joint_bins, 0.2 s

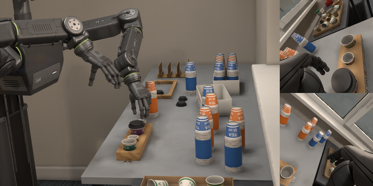R joints 136 58 -121 127 -101 69 -110, 471 -205 274, 0 0 -100, 100 0 0, 81, tips 13 -10 103, 18 89 104, 3 90 105, -11 90 102, -24 88 86. L joints 103 29 -117 112 56 -43 63, 494 7 101, 0 0 -100, -78 62 0, 51, tips 13 -8 104, 19 -70 105, 5 -72 105, -9 -33 56, -18 -33 50. Torso joints 686. Base. Camera 1116 -1492 653, -36 89 -28, 93 36 -7

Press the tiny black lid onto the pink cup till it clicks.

128 128 128 128 128 128 128 255 128 128 128 128 128 128 128 128 128 128 128 128 128 128 128 139 148 119 127 144 139 105 143 128 125 128 128 130 128 128 130 128 128 127 127 128 128 126 129 128 128 128
